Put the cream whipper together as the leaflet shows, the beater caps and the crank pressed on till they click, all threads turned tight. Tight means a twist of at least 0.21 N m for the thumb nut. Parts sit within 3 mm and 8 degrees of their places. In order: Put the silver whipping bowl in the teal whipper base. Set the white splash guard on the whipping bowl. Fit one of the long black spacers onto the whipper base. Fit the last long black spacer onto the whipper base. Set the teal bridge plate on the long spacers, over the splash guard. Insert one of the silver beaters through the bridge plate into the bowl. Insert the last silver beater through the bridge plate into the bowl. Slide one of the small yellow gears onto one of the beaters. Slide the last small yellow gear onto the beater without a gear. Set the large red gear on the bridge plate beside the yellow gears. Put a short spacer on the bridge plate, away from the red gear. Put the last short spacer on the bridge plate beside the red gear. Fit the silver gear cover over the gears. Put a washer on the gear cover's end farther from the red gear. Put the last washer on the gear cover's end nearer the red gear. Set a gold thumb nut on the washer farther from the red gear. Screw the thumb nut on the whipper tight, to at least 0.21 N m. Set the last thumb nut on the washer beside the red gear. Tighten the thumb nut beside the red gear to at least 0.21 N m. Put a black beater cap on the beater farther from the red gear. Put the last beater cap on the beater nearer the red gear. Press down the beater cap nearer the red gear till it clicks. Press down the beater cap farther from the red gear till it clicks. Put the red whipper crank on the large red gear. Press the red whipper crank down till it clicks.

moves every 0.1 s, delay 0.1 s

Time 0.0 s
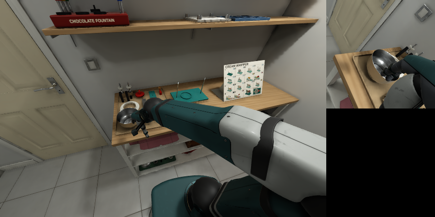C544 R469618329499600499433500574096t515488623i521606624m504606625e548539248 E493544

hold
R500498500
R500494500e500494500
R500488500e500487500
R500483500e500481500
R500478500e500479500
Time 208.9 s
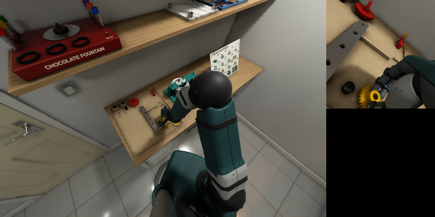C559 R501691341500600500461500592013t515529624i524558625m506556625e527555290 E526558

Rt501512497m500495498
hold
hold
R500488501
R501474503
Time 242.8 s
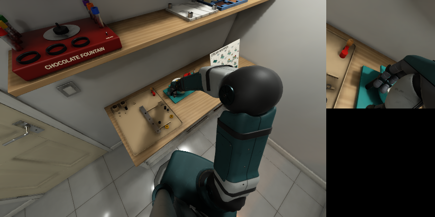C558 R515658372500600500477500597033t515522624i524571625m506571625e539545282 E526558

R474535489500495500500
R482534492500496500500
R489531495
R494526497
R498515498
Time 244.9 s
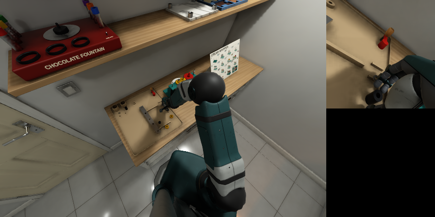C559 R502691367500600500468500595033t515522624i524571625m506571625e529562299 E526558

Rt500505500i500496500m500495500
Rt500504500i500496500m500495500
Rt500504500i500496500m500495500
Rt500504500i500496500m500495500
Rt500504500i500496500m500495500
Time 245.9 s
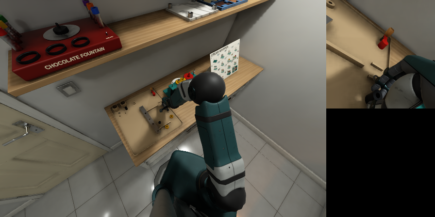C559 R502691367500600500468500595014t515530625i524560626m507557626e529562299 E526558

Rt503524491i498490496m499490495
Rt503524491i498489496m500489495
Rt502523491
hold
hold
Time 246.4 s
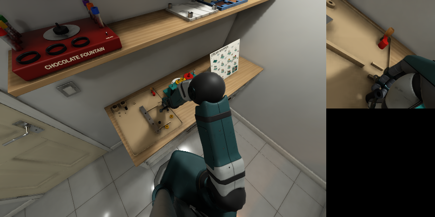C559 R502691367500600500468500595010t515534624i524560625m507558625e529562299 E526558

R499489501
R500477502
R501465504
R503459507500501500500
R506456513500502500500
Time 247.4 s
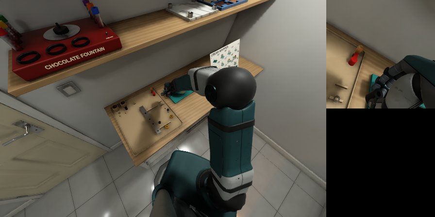C558 R507660379500600500474500597010t515534624i524560625m507558625e536550287 E526558

R515469533500504500500
R514472531500504500500
R513476527500503500500
R511482523501502500500
R508494517501502500500
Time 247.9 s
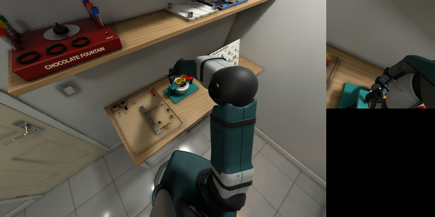C559 R514644395500600500481500598010t515534624i524560625m507558625e539552291 E526558

R506506511t503522492m498488494
R503507506
R500503502
hold
hold
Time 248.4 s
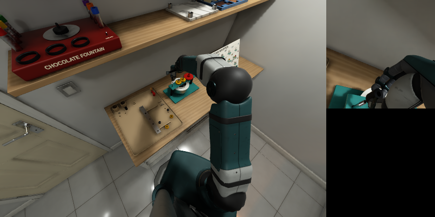C559 R517644401500600500483500598010t515534624i524560625m506557625e539554294 E526558

R500500499
R500502498502500500500
R500504496504499500500
R500505497
R500505499501500500500
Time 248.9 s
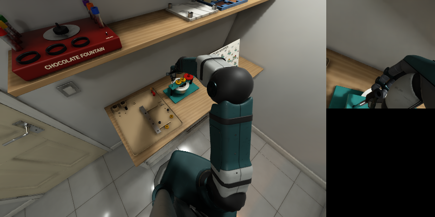C559 R517645400500600503482497598009t515534624i524560625m506557625e540554293 E526558

R500505500
R501506500
R501506499
R500506499
R500506500
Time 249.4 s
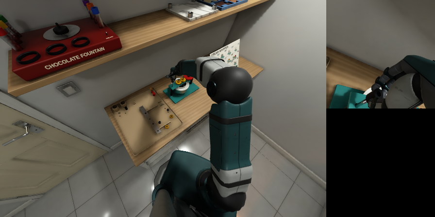C559 R517648400500600504482496598009t515534624i524560625m506557625e539554294 E526558

R500507500
R500506500
R500505499
R500505499
R500506500
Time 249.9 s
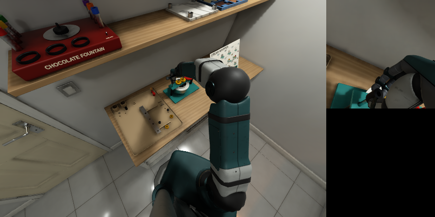C559 R517651400500600504482496598009t515534624i524560625m505557625e539555295 E526558

R500506500
R500505500t502521492i498488496m500489495
R500505499
R500507499
R500500500500500500500
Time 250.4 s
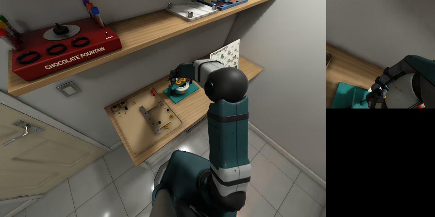C558 R517653400500600504482496598009t515534624i524560625m506557625e539556296 E526558

hold
hold
hold
hold
hold
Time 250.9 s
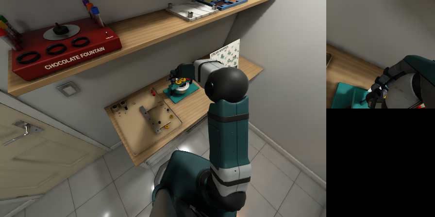C558 R517653400500600505482495598009t515534624i524560625m506557625e539556296 E526558

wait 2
R499501499499500500500
R498501499
R498501498
hold
R499502497t501521492i497487495
R500502497
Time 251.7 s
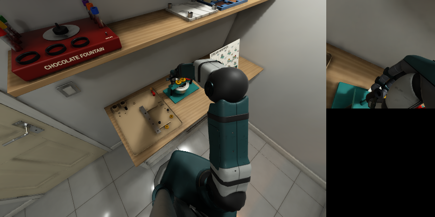C559 R516653400500600504482496598009t515534624i524560625m506557625e539556296 E526558

R501501498
hold
R501502499
R501502500
R501501500
R501501501
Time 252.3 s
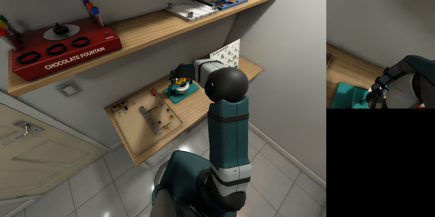C558 R517653400500600504482496598009t515534624i524560625m506558625e539556296 E526558

R500502501
R499502501
R498500501
R499499499
R499500498
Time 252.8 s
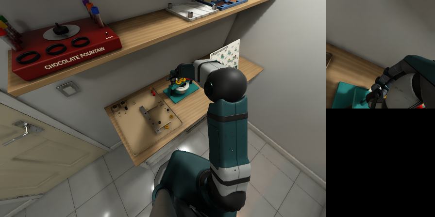C559 R517654400500600503482497598009t515534624i524560625m506557625e539557296 E526558

R500501499
R500502499
hold
R500501499
hold
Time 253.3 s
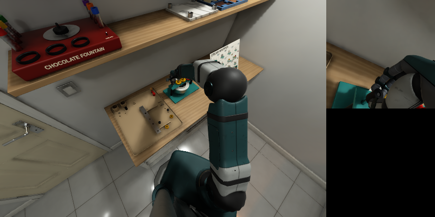C559 R517655400500600504482496598009t515534624i524560625m506558625e539557296 E526558

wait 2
R500502499
R500504499
R500505499
R500505499
R499506499
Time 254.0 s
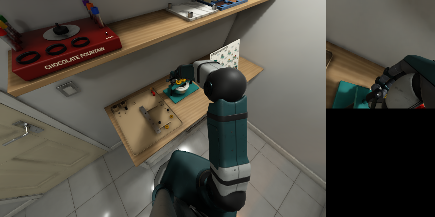C559 R517656400500600504482496598009t515534624i524560625m506558625e539557297 E526558

R499506499
R500506499
R500506499
R499506499
R499506499
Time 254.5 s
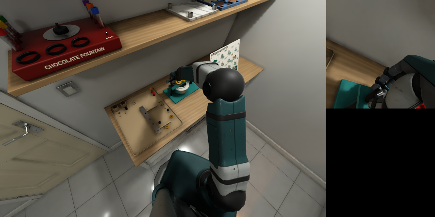C559 R517659400500600504482496598009t515534624i524560625m506558626e539558298 E526558

hold
hold
Rt503521492
hold
Rt503519493i497488495m500490495
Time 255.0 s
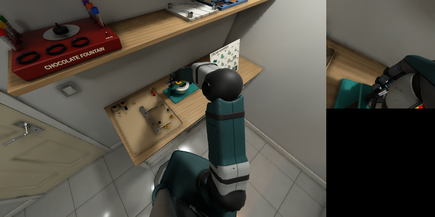C559 R517660400500600504482496598009t515534624i524560625m506558626e539559298 E526558

Rt501509498i499494498m500495498
Rt500499500i500501500m500501500
Rt500498500i500502500m500503500
Rt500496500i500504500m500504500
Rt500491500i500509500m500511500
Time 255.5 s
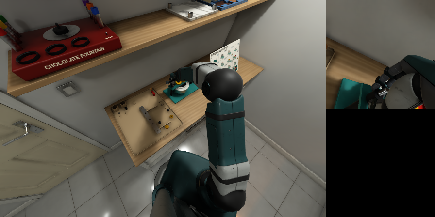C559 R517660400500600504482496598013t515533624i524562626m506560626e539559298 E526558

R500500500i500510500m500511499
Rt500495500i500505500m500508499
Ri499500500m500501500
Ri500498500
hold
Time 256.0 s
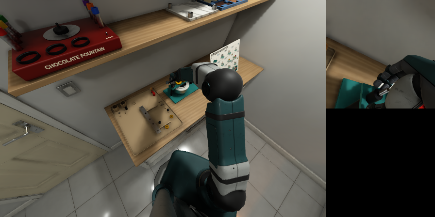C559 R516660400500600504482496598031t515524624i524570625m506571625e539559298 E526558

hold
R500484500t501499500i500501500m500501500
R500469498
R497464487
R494469475500498500500t500499500
R493476469
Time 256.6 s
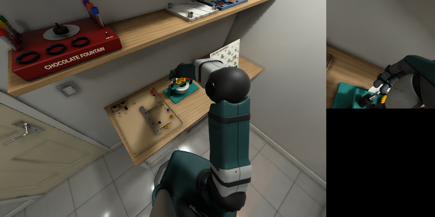C559 R516650398499600504482496598032t515523624i524570625m506571626e539554293 E526558

R493482467500498500500
R493486471500498500500
R494489477499498500500
R496494487
hold
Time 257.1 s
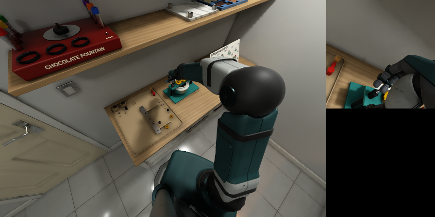C558 R513641382499600505478495597033t515523624i524570625m506571626e540543280 E526558

R500500499
R500500500
B500500499
B500500492
B500500479
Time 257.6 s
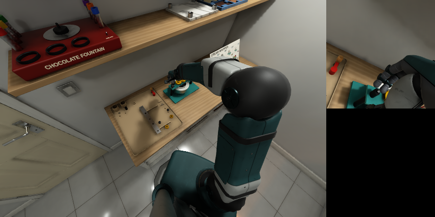C558 R512640381499600504478496597033t515523624i524570625m506571626e540543279 E526558

R501500500 B500500463
R502500500 B500500450
B500500439
R501500500 B500500432
B500500427
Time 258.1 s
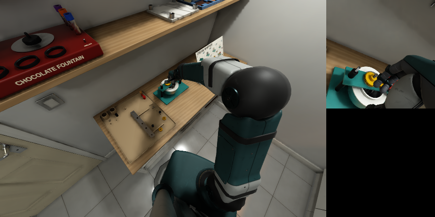C559 R513640381499600504478496597033t515523624i524570625m506571626e540543278 E526558

R501500500 B500500427
B500500430
B500500436
B500500446
B500500458
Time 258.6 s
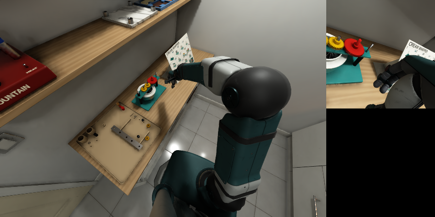C559 R513640381499600504478496597033t515523624i524570625m506571626e540543278 E526558

B500500472
R499499500 B501500488
R498499499 B506500498
R499500500 B517500502
B531500501
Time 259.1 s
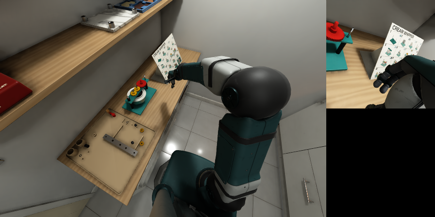C558 R512640381499600504478496597033t515523624i524570625m506571626e540543279 E526558

B543500501
B552500501
B558500501
B562500501
B563500501
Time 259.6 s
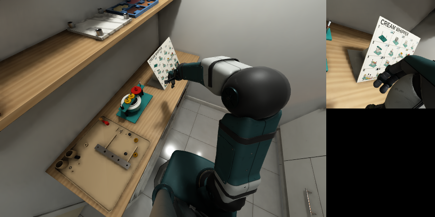C558 R512640381499600504478496597033t515523624i524570625m506571626e540543279 E526558

B561500500
B555500500
B547500501
B536500501
B523500500
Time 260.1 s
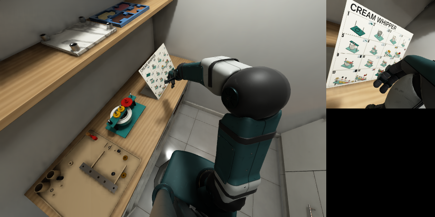C559 R512640381499600503478496597033t515523624i524570625m506571626e540543278 E526558

hold
B501500505
B499500513
B500500523
R500501501 B500500532
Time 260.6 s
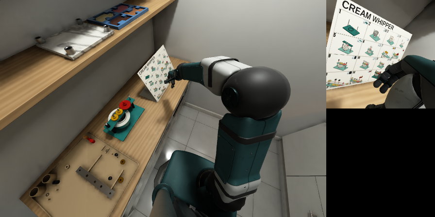C558 R512640381499600504478496597033t515523624i524570625m506571626e540543279 E526558

B500500542
B500500550
R499499499 B500500557
R500500500500499500500 B500500563
B500500568
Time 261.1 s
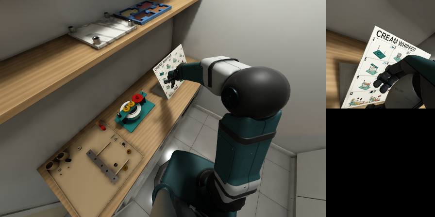C559 R512640381499600504477496597033t515523624i524570625m506571626e540543278 E526558

B500500574
R499500500 B500500578
B500500580
B500500582
R500499499 B500500583
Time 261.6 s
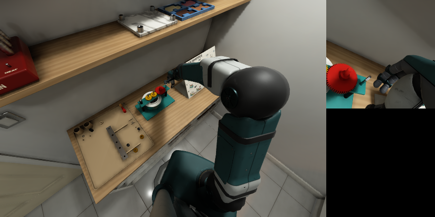C559 R511640381499600504477496597033t515523624i524570625m506571626e540543279 E526558

B500500582
B500500580
B500500578
B500500574
B500500569
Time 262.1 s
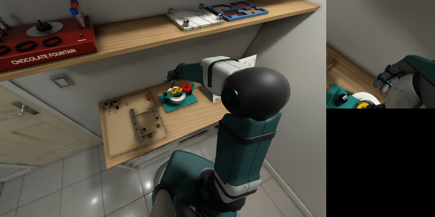C559 R512640381499600504477496597033t515523624i524570625m506571626e540543278 E526558

R501500500 B500500562
B500500556
B500500548
B500500540
R501500500 B500500531
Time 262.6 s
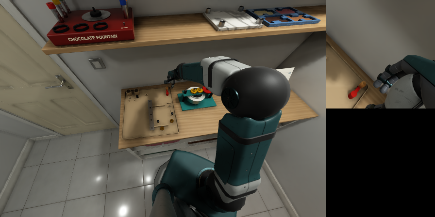C559 R512640381499600504477496597033t515523624i524570625m506571626e540543278 E526558

B500500522
R501500500500500500500 B500500513
R501500500
hold
hold
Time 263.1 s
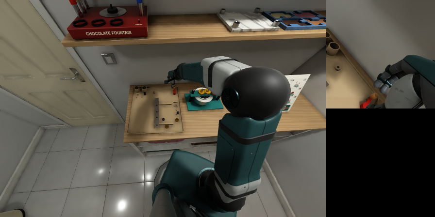C559 R512640381500600504477496597033t515523624i524570625m506571626e540543279 E526558

hold
R488507505500498500500
R476515510500496500500
R466522515499495500500
R462524516499494500500
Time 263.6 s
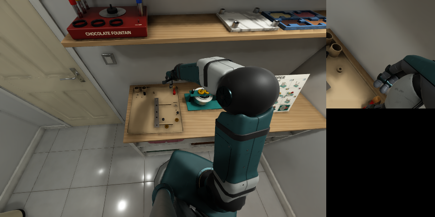C558 R507643383499600503474496597033t515523624i524570625m506571626e538545282 E526558

R459525516500494500500
R459525516500494500500
R458525516500494500500
R457525516500495500500
R458525516500495500500
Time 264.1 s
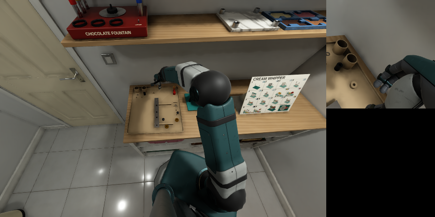C559 R486657392500600502464499593033t515523624i524570625m506571626e527559295 E526558

R458525516500495500500
R459524516500496500500
R461523515500496500500
R466522513500496500500
R472522511
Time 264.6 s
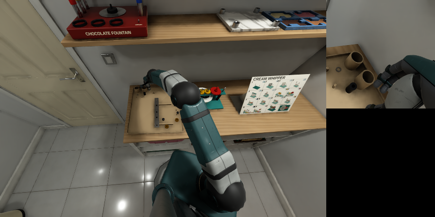C559 R465670401501600500456500590033t515523624i524570625m506571626e516579305 E526558

R481522507500498501500
R489520504
R495512501
R498504500
hold
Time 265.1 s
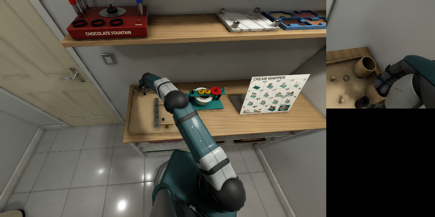C559 R456680404500600499453501588033t515523624i524570625m506571626e511593309 E526558

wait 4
R500499500
hold
hold
hold
R500509501500500500500
R501518501
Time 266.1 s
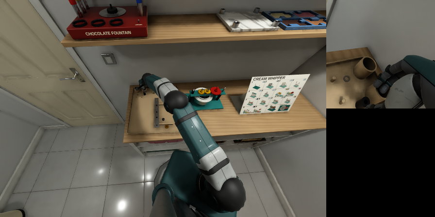C559 R456680404500600500453500588033t515523624i524570625m506571626e511593309 E526558

R501521501
R502524499
R502528497m500504503
R503530497m500506505
R504529496i500501500m501508508
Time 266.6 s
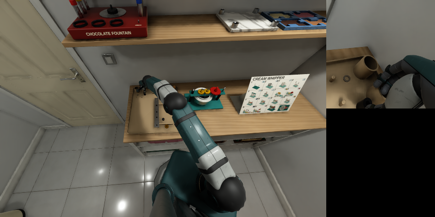C558 R455684407499600503453497588030t515523624i524570625m506566619e510598311 E526558

R504528495m501510510
Rm501511511
Rm500513512
R504526494i500502500m500514512
R504516494i500503500m500516512
